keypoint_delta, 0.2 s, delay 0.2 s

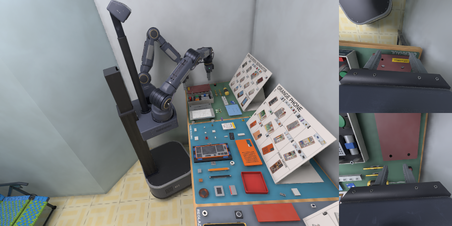R 221 649 1351, -1 100 0, 4 0 100, 38. L 7 709 1379, 0 100 0, 4 0 100, 72. Base. Camera 766, -11 57 81, 98 19 0

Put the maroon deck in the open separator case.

R525548520501501501501501501 L500500500 B500500500
